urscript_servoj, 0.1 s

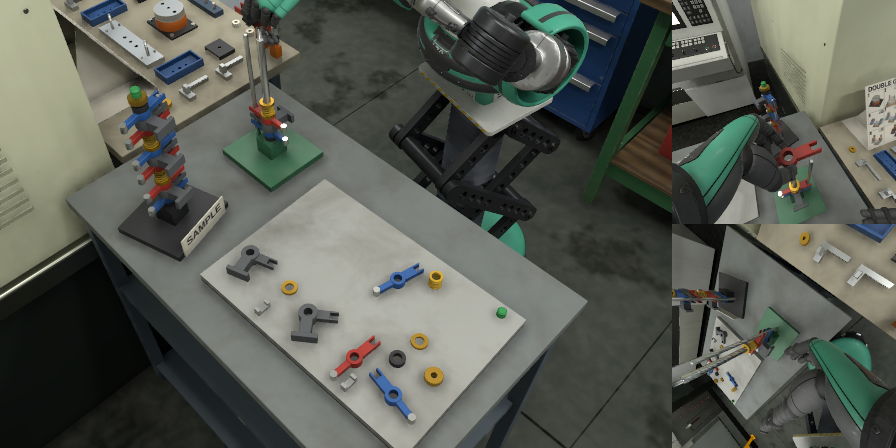R joints 0 76 30 119 121 -81 105, 404 -236 247, -2 99 -17, 40 -15 -90, 96, tips 15 -12 123, 21 106 124, 4 106 125, -13 107 122, -28 104 102. L joints 134 20 -89 93 87 -77 101, 504 -87 370, 11 -47 -88, -97 -25 1, 14, tips 16 -27 124, 15 -66 126, 6 -45 63, -10 -43 56, -22 -41 51. Torso joints 231. Base. Camera 918 925 1079, -31 -55 -77, -86 50 -1
servoj([0.0059, 1.3300, 0.5157, 2.0799, 2.1195, -1.4129, 1.8303]) # right
rq_move(0) # right
set_thumb([0.015, -0.012, 0.123]) # right
set_index([0.021, 0.106, 0.124]) # right
set_middle([0.004, 0.106, 0.125]) # right
set_ring([-0.013, 0.107, 0.122]) # right
set_little([-0.028, 0.104, 0.102]) # right
servoj([2.3395, 0.3570, -1.5500, 1.6226, 1.5192, -1.3363, 1.7697]) # left
rq_move(218) # left
set_thumb([0.016, -0.027, 0.124]) # left
set_index([0.015, -0.066, 0.126]) # left
set_middle([0.006, -0.045, 0.063]) # left
set_ring([-0.010, -0.043, 0.056]) # left
set_little([-0.022, -0.041, 0.051]) # left
set_torso([0.231])
set_base([0.000, 0.000, 0.0000])

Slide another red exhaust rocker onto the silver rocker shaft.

servoj([2.3227, 0.3665, -1.5603, 1.6572, 1.4969, -1.3224, 1.7961]) # left
rq_move(255) # left
set_thumb([0.017, -0.037, 0.121]) # left
set_index([0.017, -0.055, 0.123]) # left
set_little([-0.021, -0.041, 0.052]) # left
set_base([0.000, 0.000, -0.0003])
